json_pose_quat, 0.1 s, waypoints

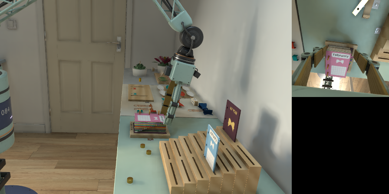R 846 -71 76, -21 -1 -98, 3 -100 0, 100. Base. Camera 701 -1068 466, 5 95 -30, 100 -3 6
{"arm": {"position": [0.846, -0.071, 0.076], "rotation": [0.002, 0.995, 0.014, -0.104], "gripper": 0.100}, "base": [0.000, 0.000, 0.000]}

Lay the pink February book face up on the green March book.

{"arm": {"position": [0.846, -0.071, 0.077], "rotation": [0.003, 0.994, 0.015, -0.104], "gripper": 0.114}}
